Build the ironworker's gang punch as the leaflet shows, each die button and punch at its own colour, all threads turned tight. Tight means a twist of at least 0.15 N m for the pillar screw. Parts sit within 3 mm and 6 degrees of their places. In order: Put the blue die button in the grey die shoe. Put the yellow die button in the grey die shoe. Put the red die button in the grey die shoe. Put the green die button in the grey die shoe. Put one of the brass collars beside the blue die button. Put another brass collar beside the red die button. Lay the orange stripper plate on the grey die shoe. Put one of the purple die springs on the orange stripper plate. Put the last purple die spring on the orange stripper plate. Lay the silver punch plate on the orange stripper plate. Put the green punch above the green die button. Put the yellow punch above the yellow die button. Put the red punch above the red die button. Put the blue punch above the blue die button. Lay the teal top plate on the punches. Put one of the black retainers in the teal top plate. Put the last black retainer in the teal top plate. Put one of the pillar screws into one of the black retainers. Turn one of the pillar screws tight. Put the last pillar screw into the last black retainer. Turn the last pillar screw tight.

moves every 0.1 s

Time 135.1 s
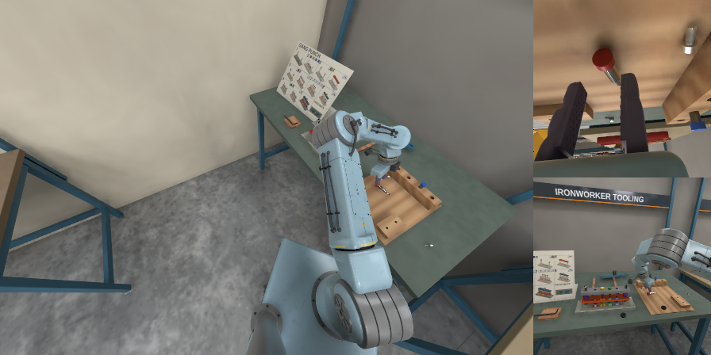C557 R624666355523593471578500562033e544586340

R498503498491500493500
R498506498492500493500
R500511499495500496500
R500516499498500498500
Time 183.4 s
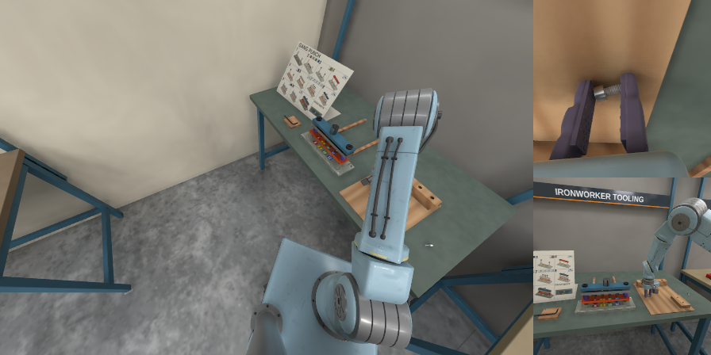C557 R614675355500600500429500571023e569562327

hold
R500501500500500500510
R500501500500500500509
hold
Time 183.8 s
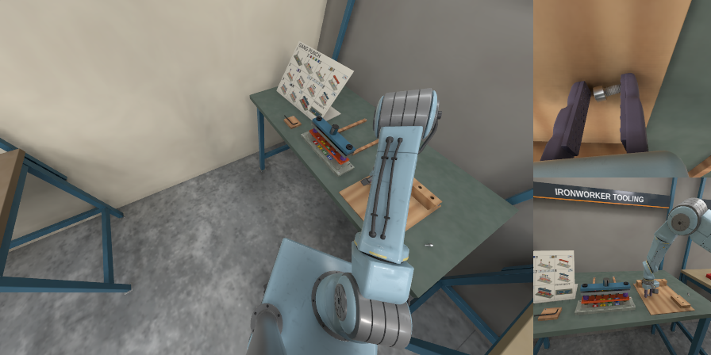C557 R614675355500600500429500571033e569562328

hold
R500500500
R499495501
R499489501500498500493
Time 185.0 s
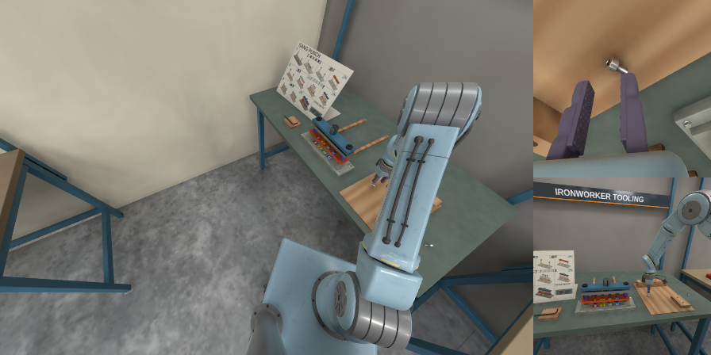C557 R615666351501600493401500490026e575554320

R502497495496465499500
R503496496497465499500
R504496496497467499500
R503497496498471499500
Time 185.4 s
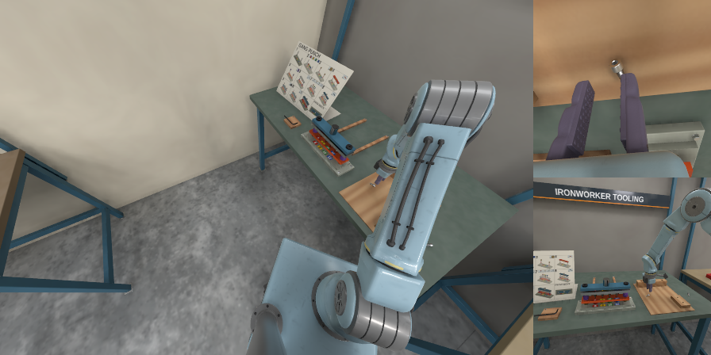C557 R616665350506599490415500447026e577551318

R501499497499479499500
R501499498499487499500
hold
R500499501500499500500
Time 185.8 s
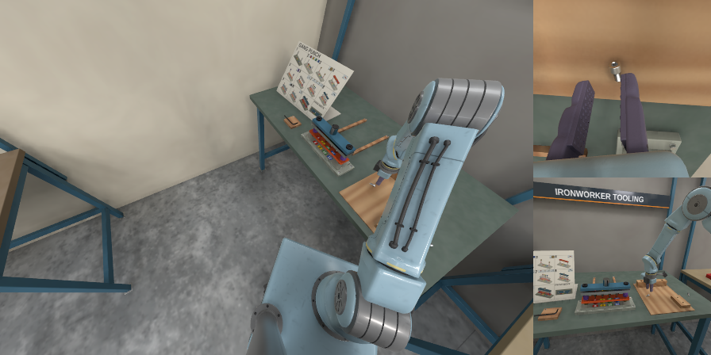C557 R617664349510599490429500429026e578550316

hold
R500500500
R500501500500500500503
R500501500502500501500
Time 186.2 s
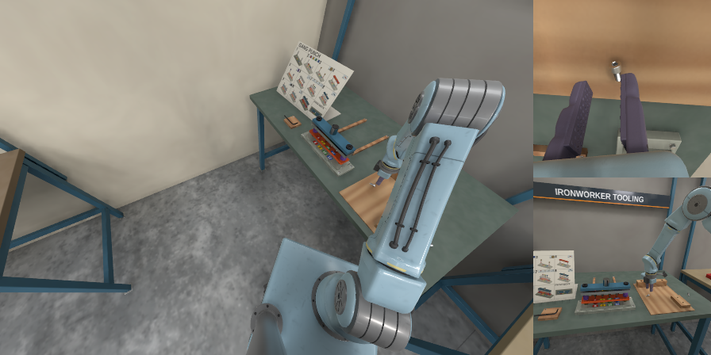C557 R617664349510599491429500429029e578550316

R500501500504500503500
R499502500506501506500
R499504500507501508500
R500504500508501509500
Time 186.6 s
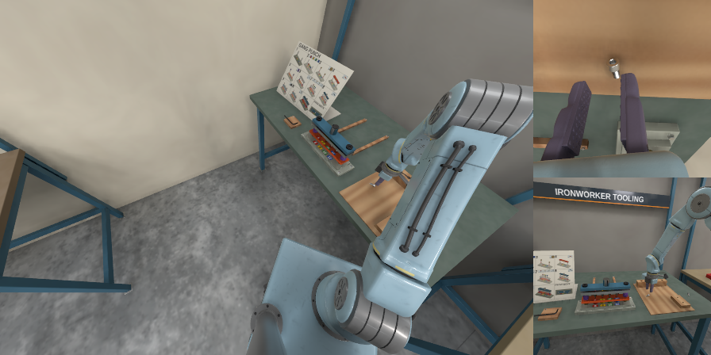C557 R617665349500600500429500430029e585549312

R499503500509501509500
R499502501509501508500
R499502501509501508500
R499503501509501509500
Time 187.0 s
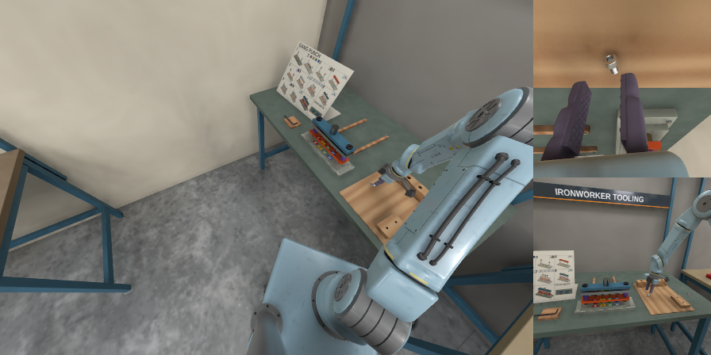C557 R616667350487598513428500431029e597549304

R500503500509501509500
R500503500509501508500
R499504500509501508500
R499510500506501506500
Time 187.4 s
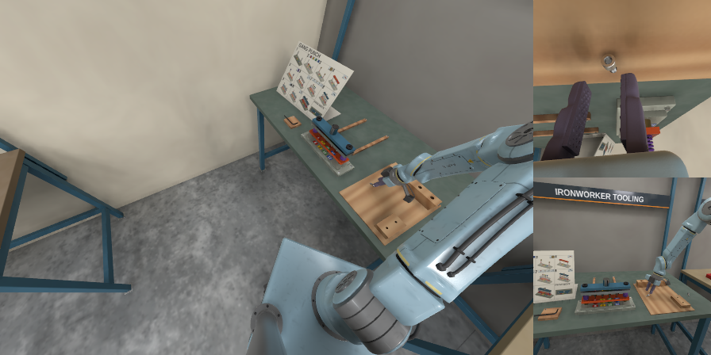C557 R616668350477594525427500432029e611552295

R500517500503501503500
R501516502
R503511502
hold
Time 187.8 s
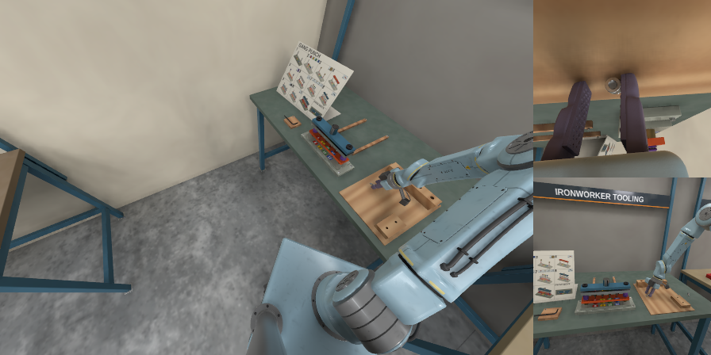C557 R616674350475593528426500432029e616557295

hold
hold
R500500501500500500471
hold
hold
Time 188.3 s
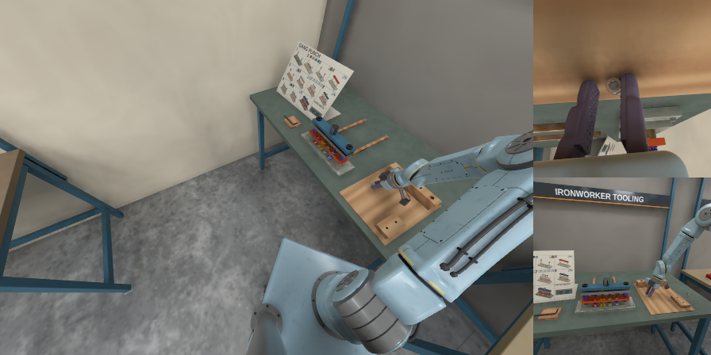C557 R616674351475593528426500432015e616557295

hold
hold
hold
hold
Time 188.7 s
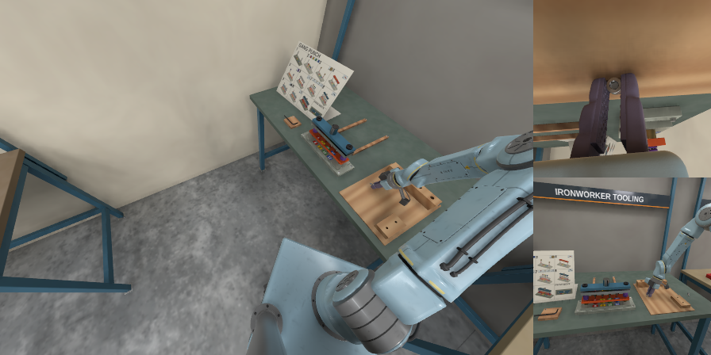C557 R617674351475593528426500432012e616557295

hold
R500494500
R500486500e492489497
R500472500e486480494
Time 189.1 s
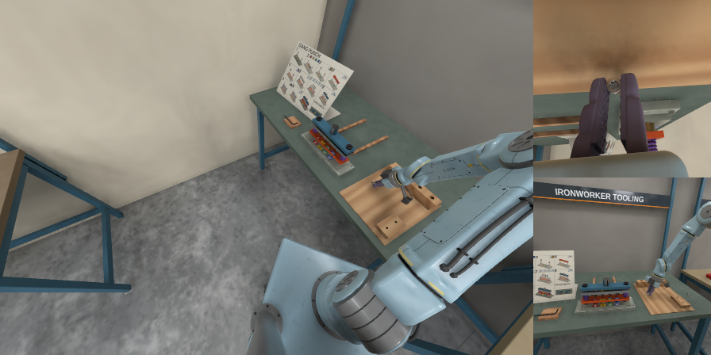C557 R616670351475593528426500432011e615555295

R500461500e480473489
R500452500e475469487
R498448502499499500500e471468488
R492450509497495497500
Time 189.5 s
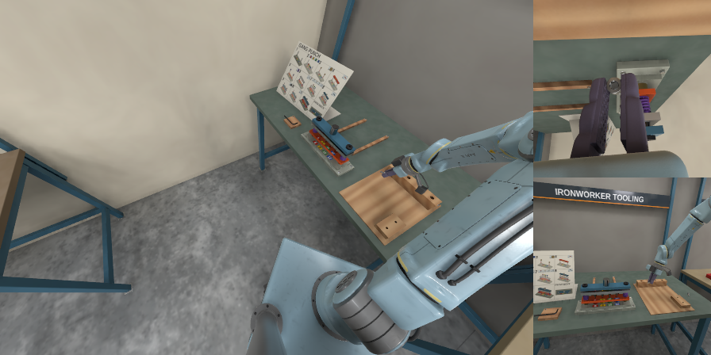C557 R616648351475593527427500432011e604542290

R485460516494492494500
R479473522491490491500
R477486524490488489500
R478492526491488488500
